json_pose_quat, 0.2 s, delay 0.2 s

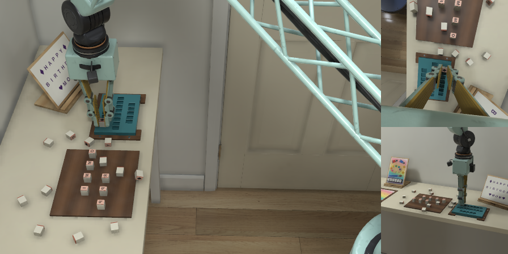R 664 -617 48, 0 0 -100, 100 0 0, 17. Base. Camera 406 424 1035, 1 -71 -70, -100 -2 1
{"arm": {"position": [0.664, -0.617, 0.048], "rotation": [0.001, 0.709, 0.705, 0.000], "gripper": 0.017}, "base": [0.000, 0.000, 0.000]}

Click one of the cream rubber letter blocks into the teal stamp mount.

{"arm": {"position": [0.662, -0.616, 0.046], "rotation": [0.002, 0.709, 0.705, 0.000], "gripper": 0.009}}
